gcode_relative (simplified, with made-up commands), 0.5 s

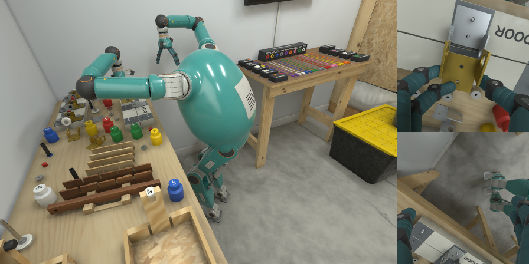R 356 -200 1061, 0 0 -100, -100 1 0, 126, tips 0 -75 146, 12 74 147, -12 74 147. L 451 138 968, 0 -2 -100, -83 56 -1, 37, tips 0 28 145, 12 -34 147, -12 -17 144. Base. Camera -387 948 1443, 36 -73 -57, -92 -40 -7

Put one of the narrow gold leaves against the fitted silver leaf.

T2 G91 G1 X0.1 Y0.1 Z-11.0 A0.0 B0.0 C0.0 S21.8
